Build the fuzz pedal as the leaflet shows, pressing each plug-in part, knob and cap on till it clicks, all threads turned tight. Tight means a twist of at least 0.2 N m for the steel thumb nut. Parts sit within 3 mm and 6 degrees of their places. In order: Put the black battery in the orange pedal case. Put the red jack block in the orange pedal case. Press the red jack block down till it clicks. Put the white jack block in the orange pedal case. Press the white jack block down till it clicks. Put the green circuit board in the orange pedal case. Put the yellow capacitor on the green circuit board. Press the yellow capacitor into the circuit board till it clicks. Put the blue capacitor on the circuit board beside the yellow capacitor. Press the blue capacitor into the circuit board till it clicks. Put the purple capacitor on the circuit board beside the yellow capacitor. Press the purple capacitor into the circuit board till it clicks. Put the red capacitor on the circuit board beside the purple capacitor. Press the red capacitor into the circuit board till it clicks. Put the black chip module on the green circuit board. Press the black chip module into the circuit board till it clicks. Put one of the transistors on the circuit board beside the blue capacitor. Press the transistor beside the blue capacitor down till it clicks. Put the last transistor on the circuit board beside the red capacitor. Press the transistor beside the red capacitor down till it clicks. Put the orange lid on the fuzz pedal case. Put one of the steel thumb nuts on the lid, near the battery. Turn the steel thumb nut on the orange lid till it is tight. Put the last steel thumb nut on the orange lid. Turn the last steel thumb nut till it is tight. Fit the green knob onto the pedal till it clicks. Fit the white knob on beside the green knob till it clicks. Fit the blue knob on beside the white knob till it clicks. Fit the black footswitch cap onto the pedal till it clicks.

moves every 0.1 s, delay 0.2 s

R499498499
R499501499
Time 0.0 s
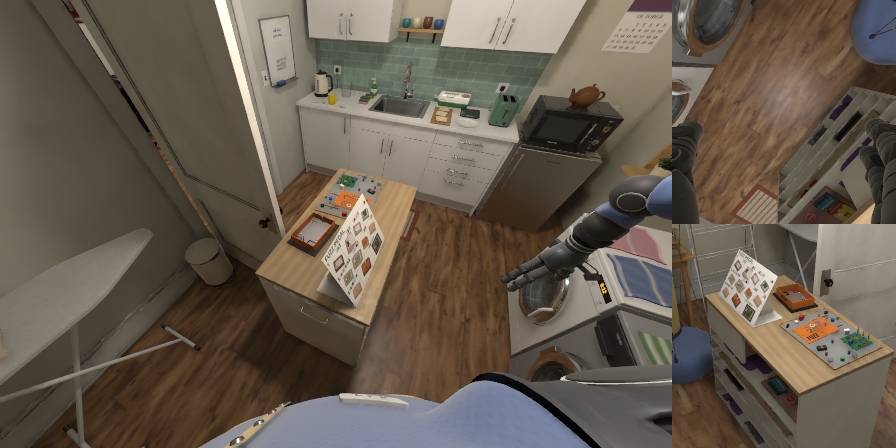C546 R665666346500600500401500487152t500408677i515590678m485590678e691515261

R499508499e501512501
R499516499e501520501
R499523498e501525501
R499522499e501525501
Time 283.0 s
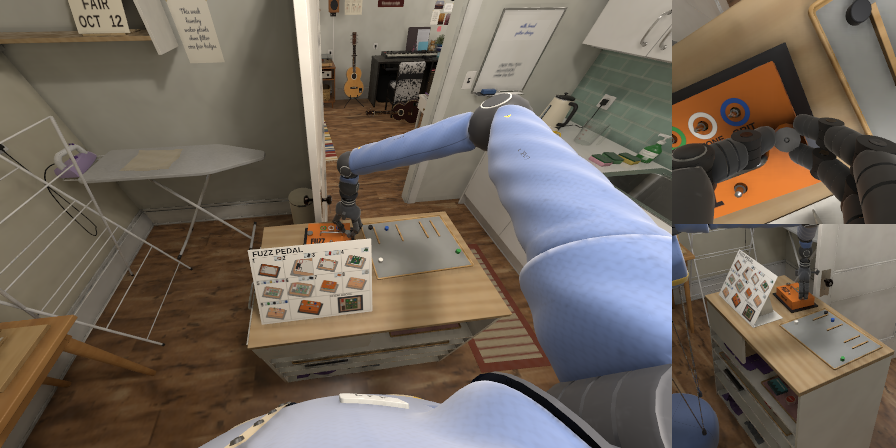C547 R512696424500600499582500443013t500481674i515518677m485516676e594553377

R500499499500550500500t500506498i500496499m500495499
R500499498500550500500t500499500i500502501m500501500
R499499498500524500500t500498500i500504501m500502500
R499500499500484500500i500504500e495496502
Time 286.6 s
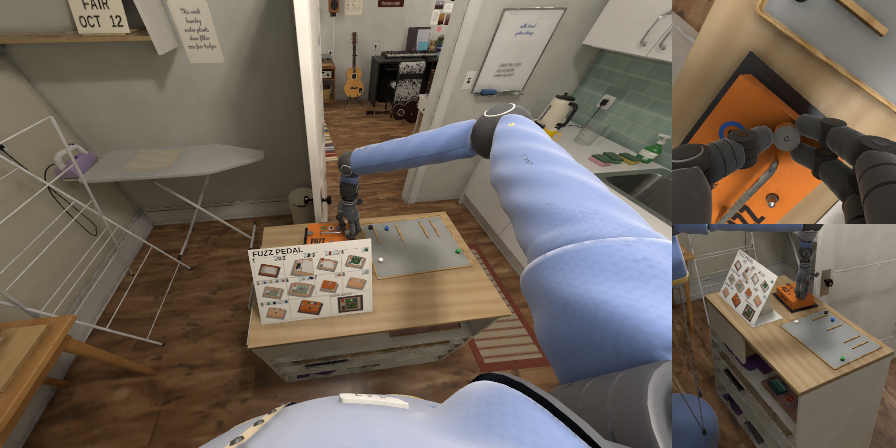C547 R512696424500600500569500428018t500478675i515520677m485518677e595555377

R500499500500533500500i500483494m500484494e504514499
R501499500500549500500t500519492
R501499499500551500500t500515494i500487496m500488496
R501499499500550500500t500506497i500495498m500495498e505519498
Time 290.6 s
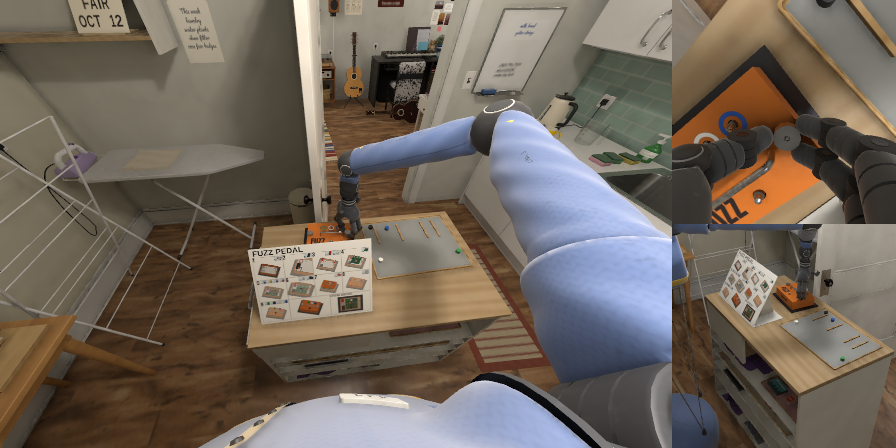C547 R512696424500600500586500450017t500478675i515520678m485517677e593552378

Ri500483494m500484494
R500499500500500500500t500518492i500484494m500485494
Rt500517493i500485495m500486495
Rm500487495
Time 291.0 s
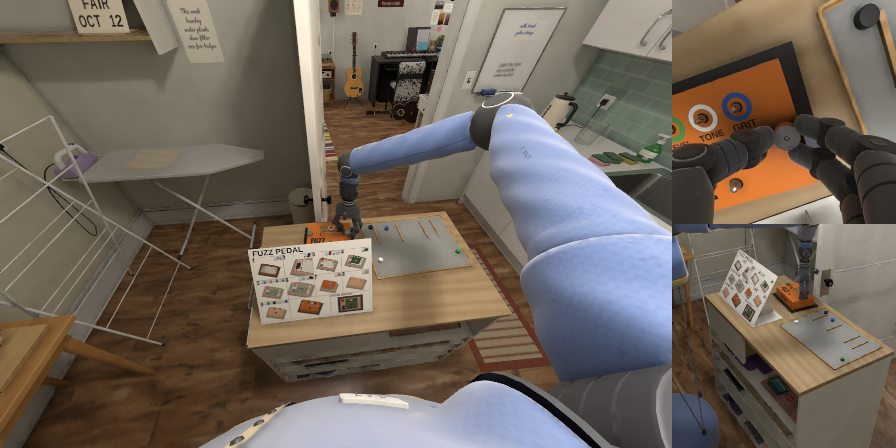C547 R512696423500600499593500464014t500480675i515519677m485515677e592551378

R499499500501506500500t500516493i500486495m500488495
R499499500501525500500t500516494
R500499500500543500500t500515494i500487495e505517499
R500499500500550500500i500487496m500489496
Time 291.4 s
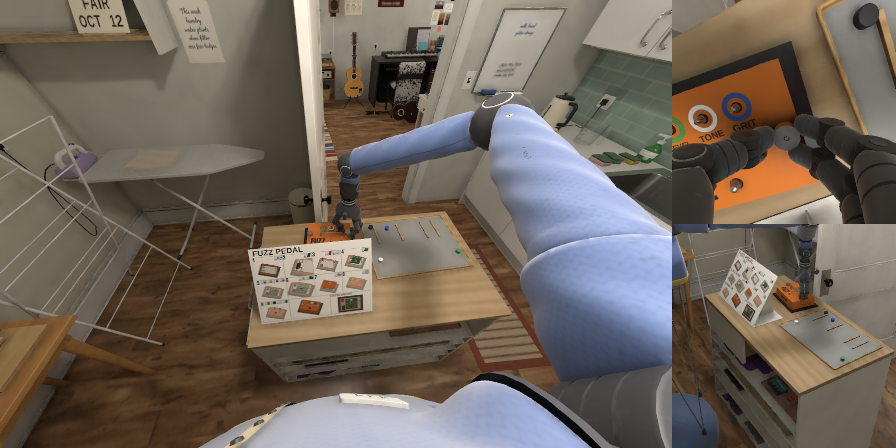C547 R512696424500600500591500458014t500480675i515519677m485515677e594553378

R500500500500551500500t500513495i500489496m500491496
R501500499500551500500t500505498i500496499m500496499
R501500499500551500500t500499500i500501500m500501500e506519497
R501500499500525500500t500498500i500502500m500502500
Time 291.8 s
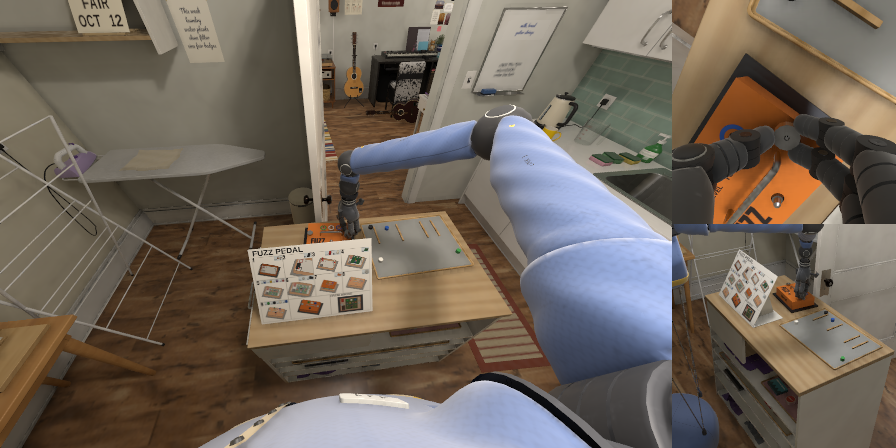C547 R512696424500600499540500408014t500480675i515518677m485515677e597560376

R500500498500485500500t500498500i500503500m500502500
R499500498500459500500
R499500499500451500500m500501500
R498499499500450500500t500497501i500497501m500502501e489485504
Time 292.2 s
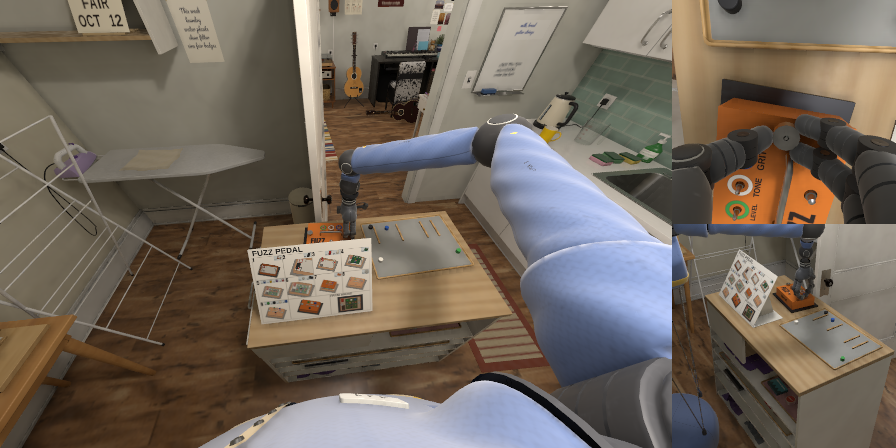C547 R512695424500600500529500404019t500477675i515521677m485518677e597559376

R498499498500449500500i500497501
R498499498500458500500i500500501
R500500499500496500500t500508498i500495498m500494498
R500500500500533500500t500517494i500488495m500487496e506513497
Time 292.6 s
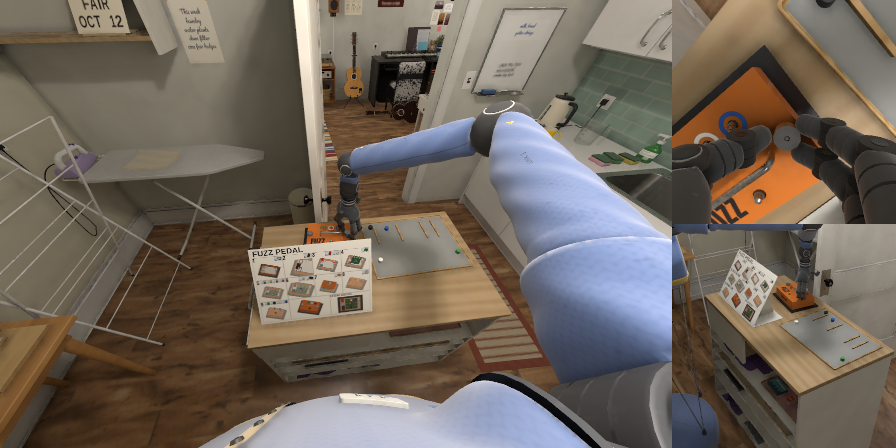C547 R512696424500600499586500449021t500476676i515520678m485518677e593553378

R501500500500549500500t500523491i500483493m500482493
R500499499500551500500t500516493i500487495m500487495
R499499498500550500500t500506498i500495498m500495498
R499499498500550500500t500498500i500503501m500501500e504518498
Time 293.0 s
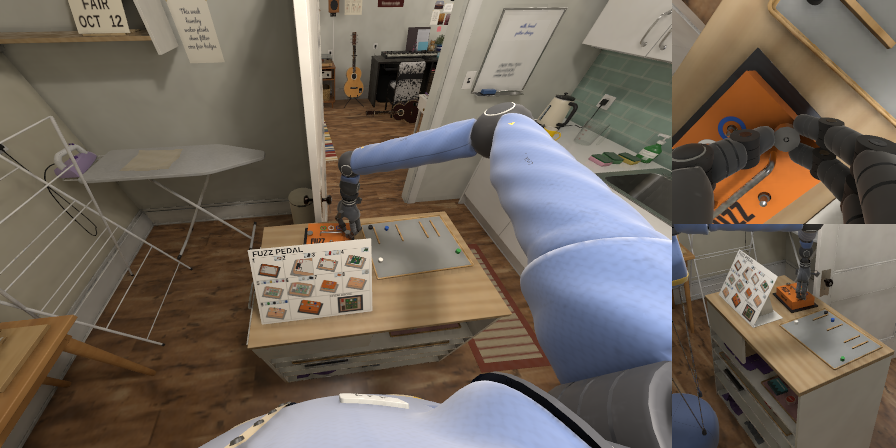C547 R512696424500600499555500417014t500480675i515518677m485516677e596559376

R499499498500525500500t500497500i500505501m500502500
R498499498500485500500
R498499499501458500500t500499500m500501500
R498499499501451500500
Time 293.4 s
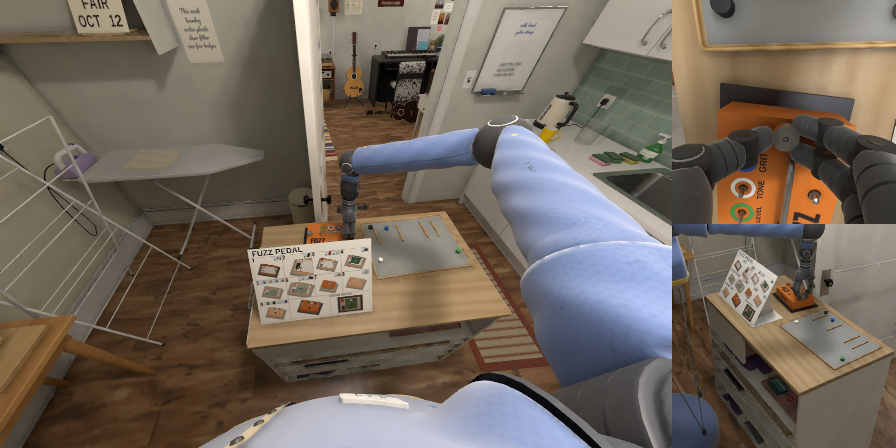C547 R512696424499600499512499401018t500478675i515518677m485518677e597561376

R499499499500450500500t500497501i500502501m500502501e488484505
R499500499500449500500t500506499i500494499m500495499
R499499499500458500500t500516495i500486496m500488496
R500499498500496500500t500521491i500482493m500483493
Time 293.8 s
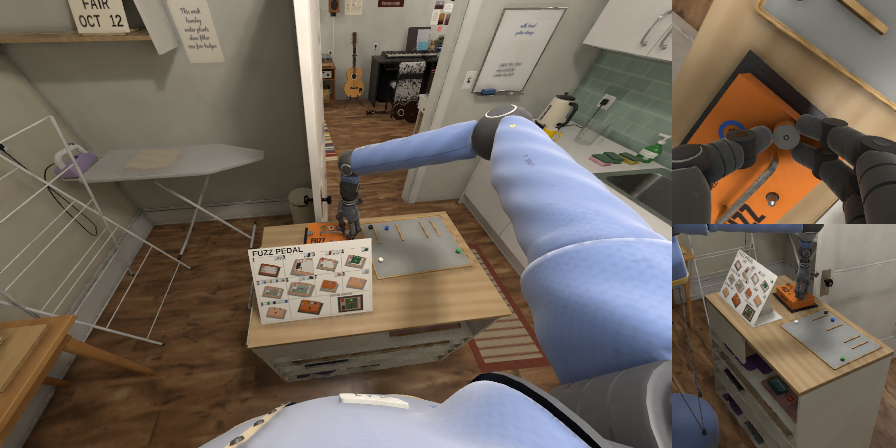C547 R512696424500600499569500428020t500477675i515521677m485518677e595555377

R500499499501533500500t500518492m500485494
R500499499500549500500t500519492i500482493m500484494e508520497
R500499499500551500500t500516494i500485495m500487496
R499499498500550500500t500507497i500494498m500494498
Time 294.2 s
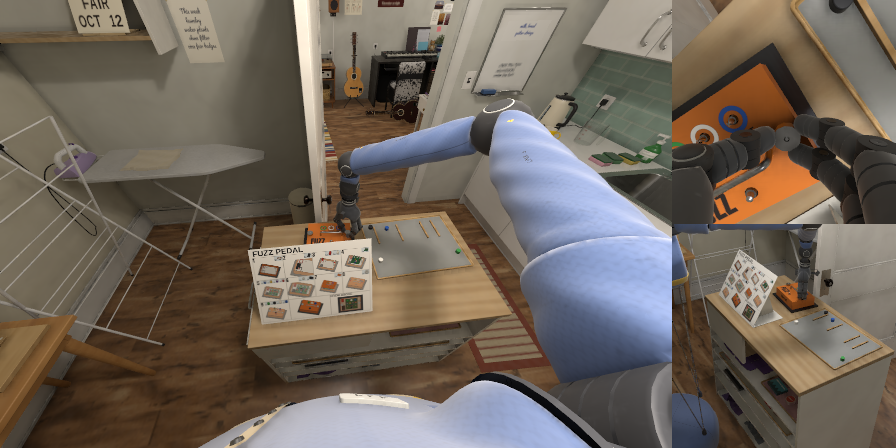C547 R512696424500600500570500429013t500481674i515519677m485515676e595557377

R498499498500551501500t500500499i500502500m500499500e506520497
R499499498500525500500t500499500i500506501m500501500
R498499498500485500500
R497499499500459500500m500500499
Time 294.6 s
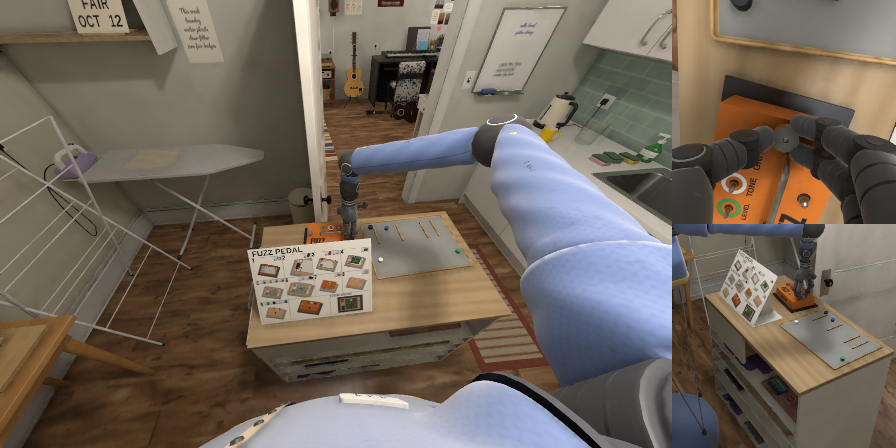C547 R512696424500600500508500400015t500479675i515517677m485517677e597562376

R498499499500451500500t500501499
R499499498500450500500t500497501i500501501m500502501e491483503
R499499498500450500500t500507498i500493498m500495499
R499499499500459501500t500516494i500486495m500488496
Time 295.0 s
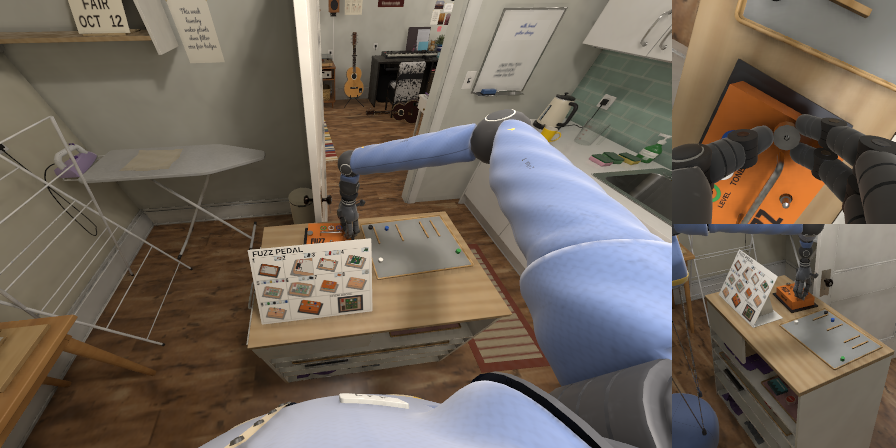C547 R512696424500600499562499422018t500478675i515521677m485517676e595556377

R499499499500496501500t500521491i500482493m500483493
R500499500500533500500m500486494
R500499499500548500500i500483494m500485495e506519498
R500499499500550500500t500516494i500486495m500487496
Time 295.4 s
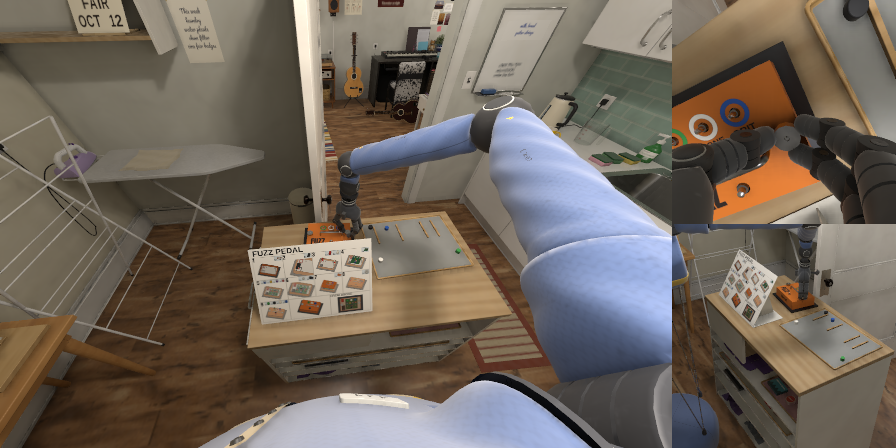C547 R512696424499600499586500449013t500481674i515519677m485515676e594553377

R499499498500551500500t500507498i500494498m500495498
R498499497500551500500t500500499i500502500m500499500
R499499498500524500500t500499499i500505500m500501499
R498499498500484500500i500505500e495494502
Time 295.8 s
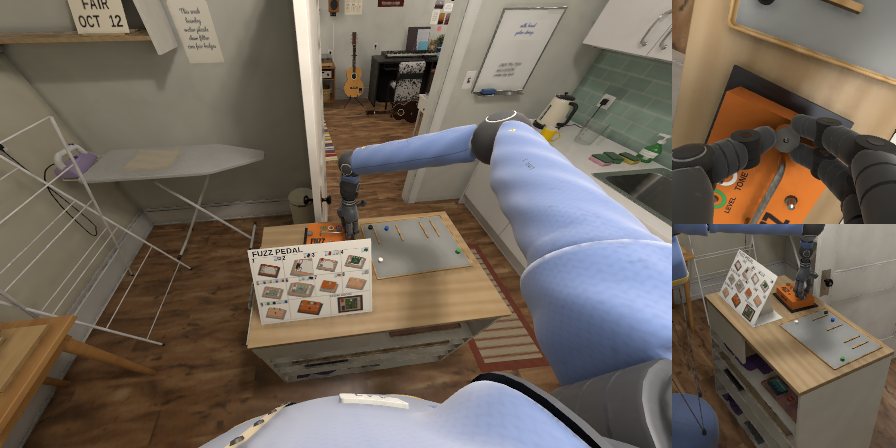C547 R512696424500600499521499402013t500480675i515516676m485517677e598563376

R498499499500459500500
R498499499500451500500t500501500
R498499498500450500500t500495502i500499502m500504502
R499499498500449501500e491483503
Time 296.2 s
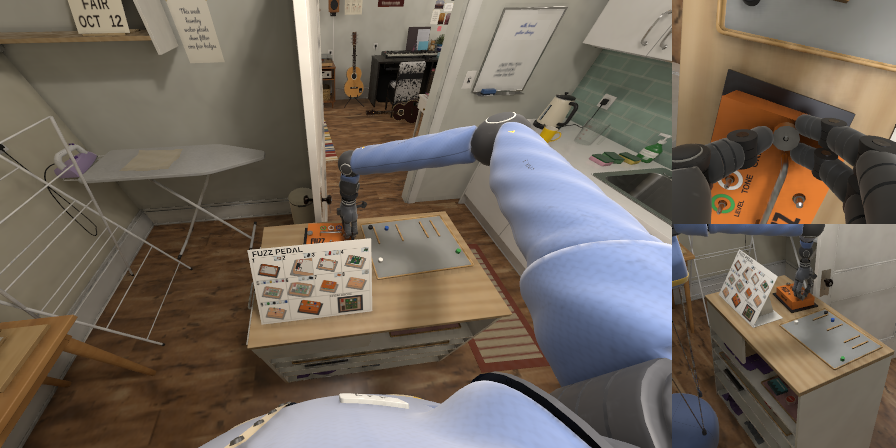C547 R512696424500600499538499407018t500478674i515520676m485517676e596559376

R500499499500459501500t500502500i500498500m500499500
R500499499500496500500t500513496i500491496m500491497
R499500499500533500500t500523491i500484493m500483494
R500499499500548500500t500520492i500485494m500484494
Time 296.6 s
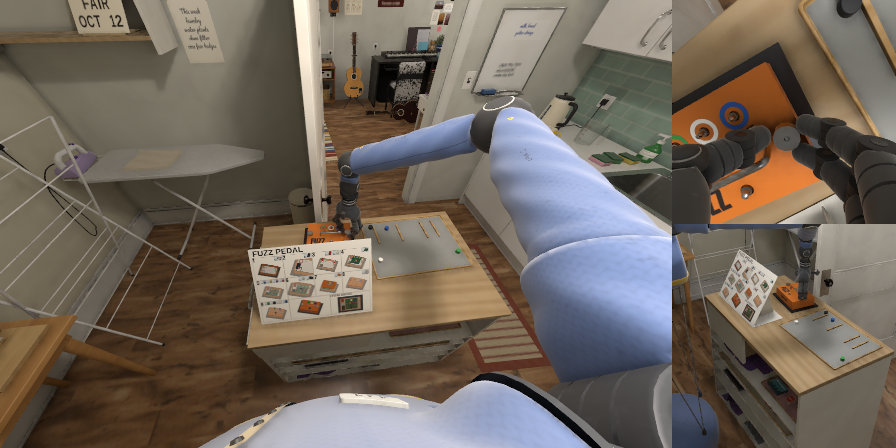C547 R512696424500600499589500454019t500477675i515520678m485519677e593553378

R500499499500551500500t500516493i500487495m500487495
R500499499500551499500t500507498i500495499m500495499e505520497
R500499498500550499500t500499500i500501500m500501500
R500499498500524500500t500498500i500502500m500502500
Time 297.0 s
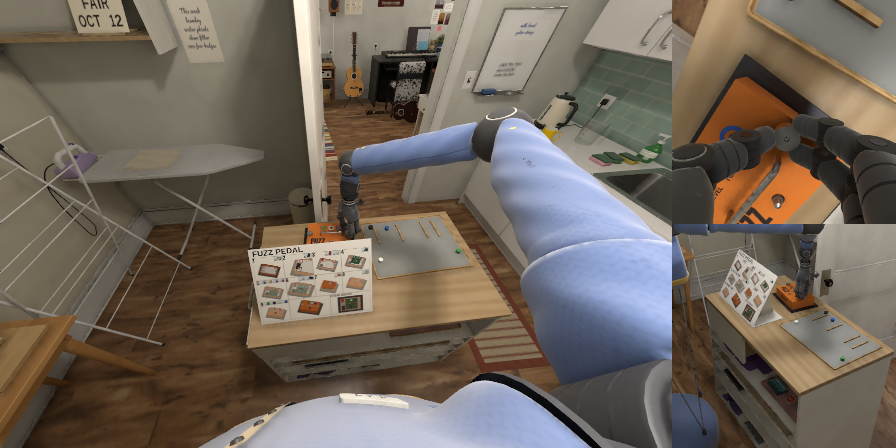C547 R512696424499600499539500408013t500481674i515517676m485516676e597561376

R499499498500484500500e495495502
R498499498500458500500
R497499499500450500500
R498499499500449500500t500497502i500503502m500503502
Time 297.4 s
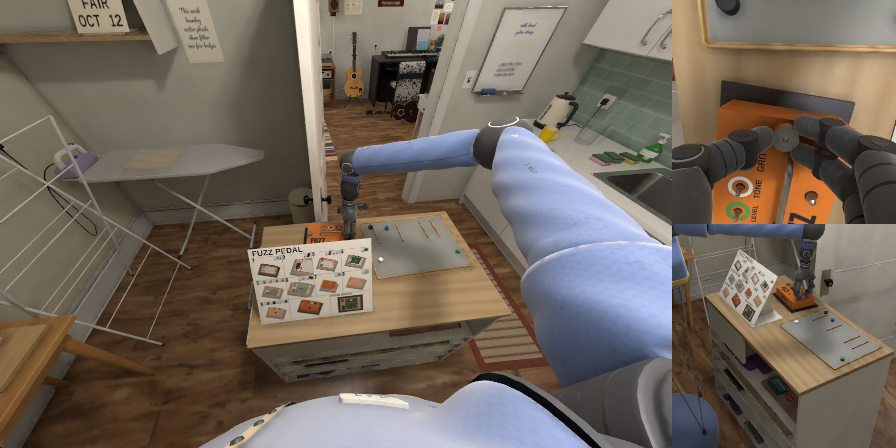C547 R512696424499600500528500404018t500478675i515519676m485518676e597560376

R499499498500449500500t500506499i500496499m500496499e489484504
R499499498500459500500t500515495i500487496m500489496
R500499499500496500500t500521491i500482493m500484494
R500499499500533500500t500518492
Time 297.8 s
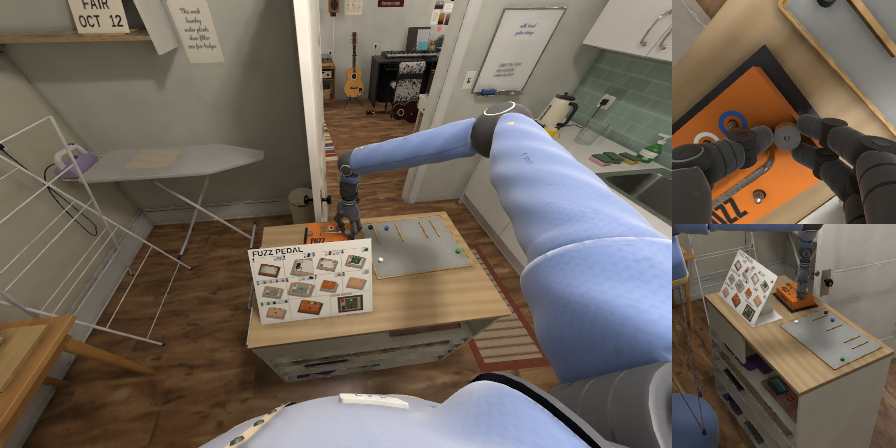C547 R512696424500600499582500443019t500478675i515521677m485518677e594554377

R500499499500549500500t500519491i500483494m500484494e506519498
R501499499500551500500t500516493i500487495m500487495
R500499499500550500500t500507497i500495498m500495498
R500499498500549499500t500499500i500501500m500501500
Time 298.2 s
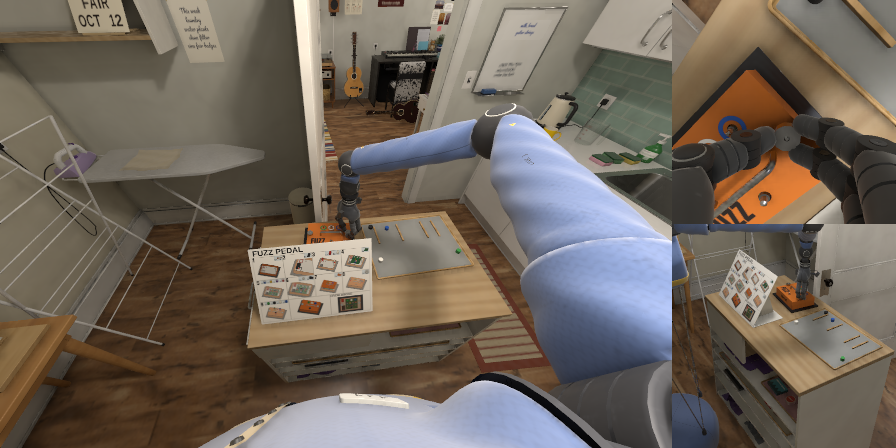C547 R512696424499600499555500417013t500481674i515517676m485516676e597559376

R500499498500524499500t500499500i500502500m500502500
R499499498500484500500e495494502
R498499499500458500500
R498499499500451500500
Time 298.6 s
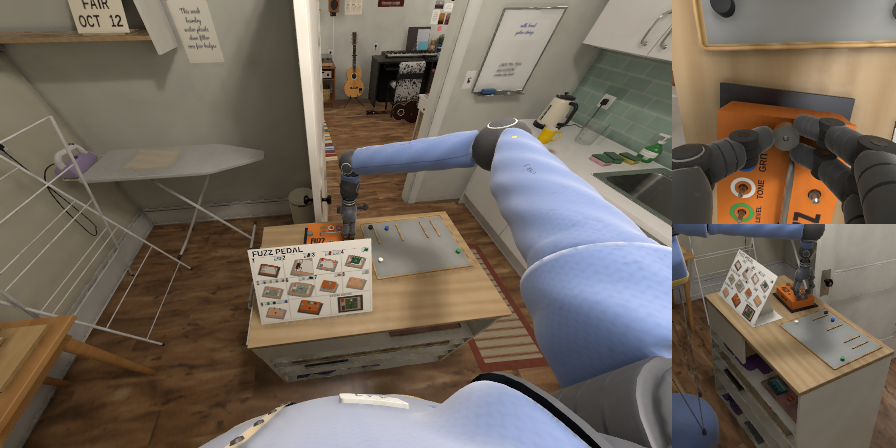C547 R512696424500600500508500400016t500479675i515519676m485517676e598563375

R498499498500450500500t500496502i500499502m500504502
R499499498500449500500t500502500i500498500m500499500
R499499498500453500500t500512496i500491497m500491497e489485504
R499500498500472500500t500521491i500484493m500484494
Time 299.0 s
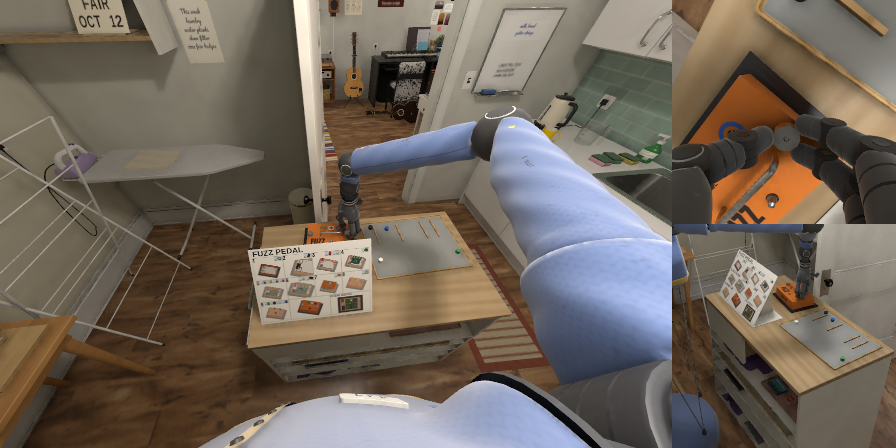C547 R512696424500600500576500434019t500478675i515520678m485519677e594555377

R499499499500491500500m500485494
Rt500520492i500483494m500485495
hold
R499499499500505500500
